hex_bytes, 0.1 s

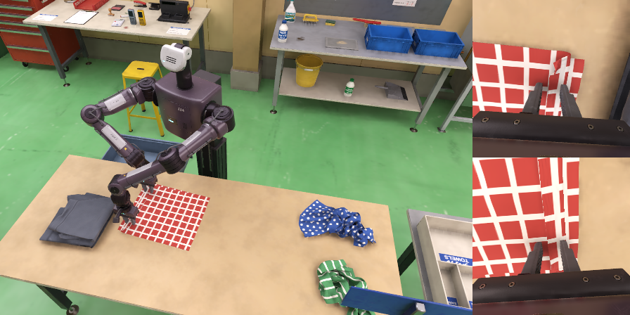R -468 1398 1098, -2 100 1, -97 -3 26, 28. L -523 1399 896, -2 100 1, -96 -2 26, 28. Base. Camera 2217, 1 72 70, 100 -1 0

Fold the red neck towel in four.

7FD7FD80C800800800BED7FA80180B800800800BE0800800800
